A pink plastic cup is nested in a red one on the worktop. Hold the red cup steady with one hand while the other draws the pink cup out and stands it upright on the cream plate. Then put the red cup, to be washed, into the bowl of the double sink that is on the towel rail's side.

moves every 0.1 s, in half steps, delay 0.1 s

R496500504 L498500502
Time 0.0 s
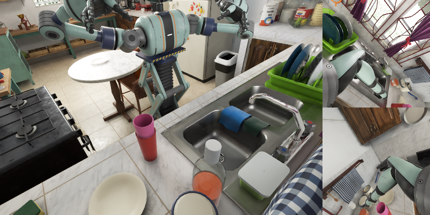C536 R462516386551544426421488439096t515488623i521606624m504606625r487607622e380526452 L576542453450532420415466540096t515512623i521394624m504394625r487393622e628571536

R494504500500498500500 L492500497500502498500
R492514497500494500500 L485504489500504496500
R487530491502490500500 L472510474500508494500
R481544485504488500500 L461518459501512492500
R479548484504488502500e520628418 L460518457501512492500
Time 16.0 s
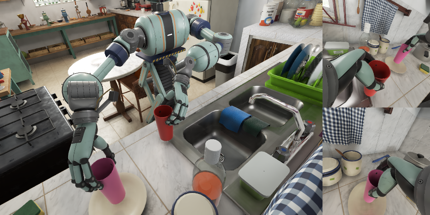C536 R452593313529594482472490404057t515510625i521581625m504583626r487578622e410583416 L494598371433568470459500591061t515491624i521415626m504415626r487420622e570567472

R496502504
hold
R498498504
R498502504
R500510502500500502500
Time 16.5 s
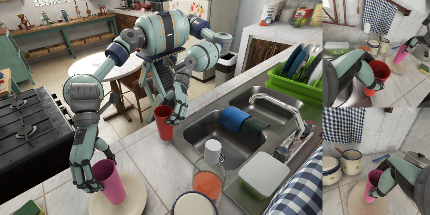C536 R452594313529594482472490404057t515510625i521581625m504583626r487578622e410583417 L494598371433568470459500591061t515491624i520415626m504415626r487420622e570567472

R502520502500500504500
R504526502502500506500
R502528502502502506500
R498522502
R496516504t500508500i500496500m500498500
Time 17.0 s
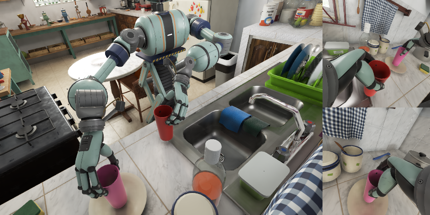C536 R453600312524595483472490404057t515510625i521581625m504583626r487578622e412585416 L494598371433568470459500591061t515491624i520415626m504415626r487420622e570567472

R496508506t499500500i500499500m500499500r500499500
Rt500499500i500501500m500501500r500501500
R498500504i500501500
Rt501500500i500502500m500502500r500502500
Rt500499500m500502500r500502500
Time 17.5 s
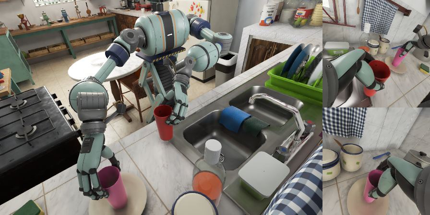C536 R453601312524595483472490404060t515508625i521583626m503585626r487579622e412586417 L494598371433568470459500591061t515491624i520415626m504415626r487420622e570567472

R496500504t500495500i500505500m500505500r500506500
Rt500493500i500508500m500508500r500512500
Rt500491500i500511500m500510500r500515500
R496500506t500490500i500511500m500510500r500514500
Rt500490499i500510500m501510499r500511500
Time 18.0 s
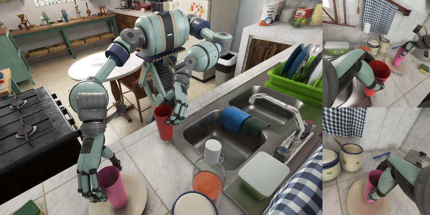C536 R453601312524595483472490404079t515500625i521593626m503594626r487593622e412586417 L494598371433568470459500591061t515491624i520415626m504415626r487420622e570567472

Rr500507500
Ri500503500
Ri500501500m500501500
R496496504t500499500
R496486504 L508498503500496500500
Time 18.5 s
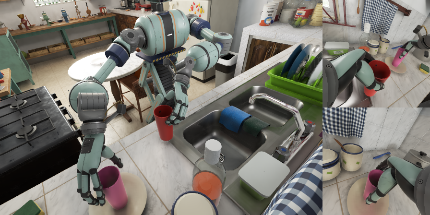C536 R453601312524595483472490404095t515492624i521602625m504603625r487602622e411586417 L494598371433568470459500591061t515491624i520415626m504415626r487420622e570567472

R496472504 L518498503500490500500
R496452504 L532500501500484500500
R494436506 L544500501500478500500
R489426511 L560500497502470500500
R483422515 L568498495502466500500e512498503
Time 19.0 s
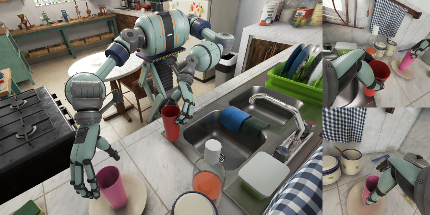C536 R452590313524595483472490404096t515491624i521602625m504603625r487602622e412582415 L503598370438568461447500585061t515491624i520415626m504415626r487420622e573568473

R477426518 L572498494500464498500
R475436518 L576500494500462498500
R481450514500500500500 L576504494500460500500
R487466511 L578512492500460500500
R492484507 L577528488500462500500e492516499
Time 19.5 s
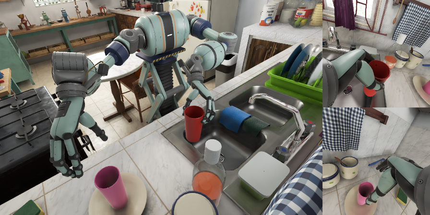C536 R448574316524595483472490404096t515491624i521602625m504603625r487602622e412576413 L524599367455568442421500561061t515491624i520415626m504415626r487420622e577568474

L577548486500464500500e486524497
L567568487500470500500e480538498
L553586488500478498500e472548496
L537596489500488498500e466556497
L523596490500494500500e462554499
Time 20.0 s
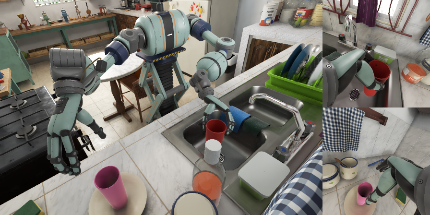C536 R447573316524596483472490404096t515491624i521602625m504603625r487602622e412575413 L542616362472568433408500538061t515491624i520415626m504415626r487420622e576575475

L514584495e462546499
L508570497e460546501
L506550500e462544503
L504534502t499485498
L500516504
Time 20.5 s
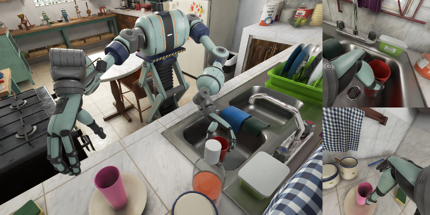C536 R447573316524596483472490404096t515491624i521602625m504603625r487602622e412575413 L546635360473568432407499537061t515491624i520415626m504415626r487420622e570587476

hold
hold
hold
Lt501484499
hold
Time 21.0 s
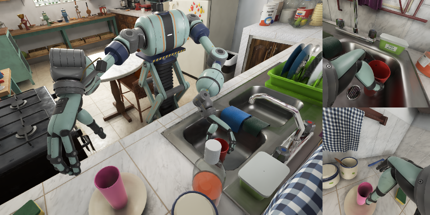C536 R447573316524596483472490404096t515491624i521602625m504603625r487602622e412575413 L546637360473568432407500537061t514491624i520415626m504415626r487420622e569589477

L500496504
hold
hold
hold
L500504504
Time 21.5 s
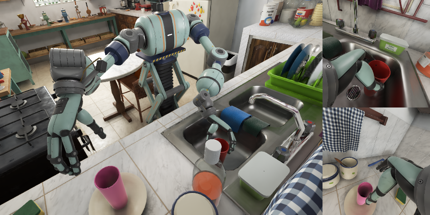C536 R447573316524596483472490404096t515491624i521602625m504603625r487602622e412575413 L546637359473568432407500537061t515491624i520415626m504415626r487420622e569589477

L502514502
L504524502
L504528502
L502526504
L500518506t501488500i500506500m500504500
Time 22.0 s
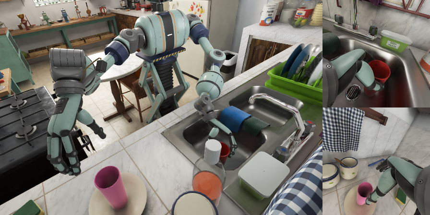C536 R447573316524596483472490404096t515491624i521602625m504603625r487602622e412575413 L547642358473568432407500537061t515491624i520415626m504415626r487420622e566591477

L500510506t500496500i500502500m500501500r500501500
L498502506t500501500i500499500m500499500r500499500
L498498506
Li500499500m500499500r500498500
Lt500501500i500499500m500499500
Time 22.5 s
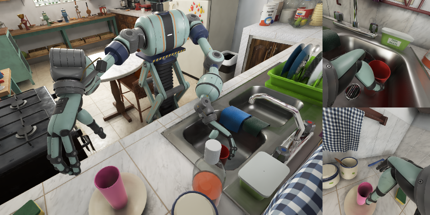C536 R447573316524596483472490404096t515491624i521602625m504603625r487602622e412575413 L547645358473568432407500537064t515493624i521414626m504414626r487419622e564592477

Lt500503500i500497500m500497500r500496500
Lt500508500i500493500m500494500r500492500
Lt500509500i500490500m500491500r500486500
Lt500510500i500490500m500489500r500486500
L499492508t500509500i500493500m500489500r500488500
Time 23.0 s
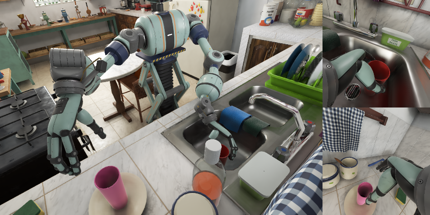C536 R447573316524596483472490404096t515491624i521602625m504603625r487602622e412575413 L548645358473568432407500537081t515501624i521405626m504406626r487408622e564592477

L501480512i500494500r500492500
L503466514i500497500
R498498506 L501448518m500500499
L492432525e528472498
L482420531e530466498
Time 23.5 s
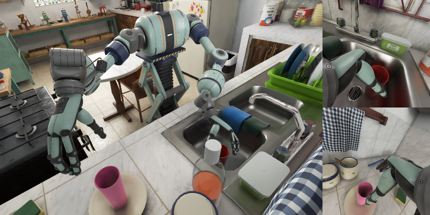C536 R447573316524596483472490404096t515491624i521602625m504603625r487602622e412575413 L548637361473568432407500537096t515509624i521398625m504398625r487397622e570591478

L471416536e524466496
L463416539
L461420537
L465428535
L470442528e500476494
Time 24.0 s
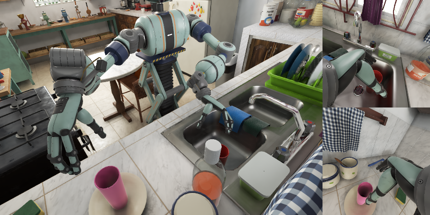C536 R447573316524596483472490404096t515491624i521602625m504603625r487602622e412575413 L540615369473568432407500537096t515509624i521398625m504398625r487397622e578582478

L478456522
L485470515
L491488509
hold
hold
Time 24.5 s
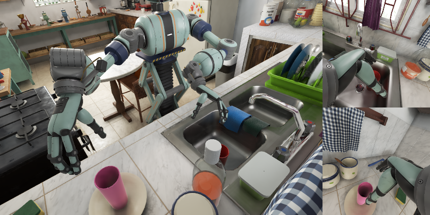C536 R447573316524596483472490404096t515491624i521602625m504603625r487602622e412574413 L536607373473568432407500537096t515509624i521398625m504398625r487397622e579578477

hold
hold
R496500504
hold
hold
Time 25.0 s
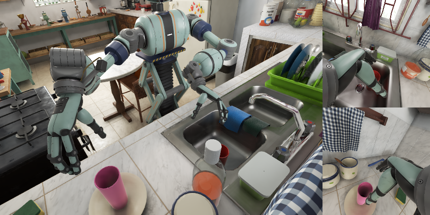C536 R447573316524596483472490404096t515491624i521602625m504603625r487602622e412574413 L536608373473568432407500537096t515509624i521398625m504398625r487397622e579578477

hold
hold
hold
hold
hold
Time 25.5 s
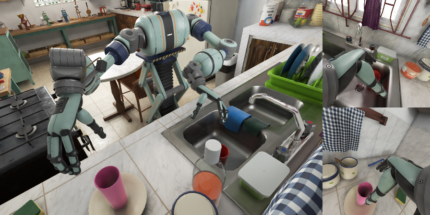C536 R447573316524596483472490404096t515491624i521602625m504603625r487602622e412575413 L536608373473568432407500537096t515509624i521398625m504398625r487397622e579578477

hold
hold
hold
hold
hold
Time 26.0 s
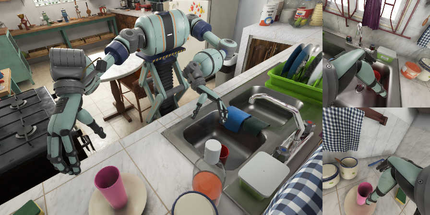C536 R447573316524596483472490404096t515491624i521602625m504603625r487602622e412575413 L536608373473568432407500537096t515509624i521398625m504398625r487397622e579578477

done
